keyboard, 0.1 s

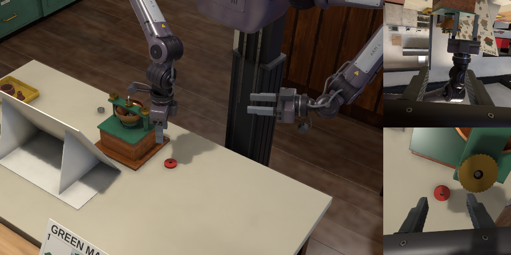R -57 1085 1300, 0 100 1, 16 -1 99, 56. L 206 972 1303, -97 12 21, -21 0 -98, 53. Base. Camera 1200, 2 63 77, 100 -3 0

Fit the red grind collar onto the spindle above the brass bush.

R> d9 f22 s6 q6
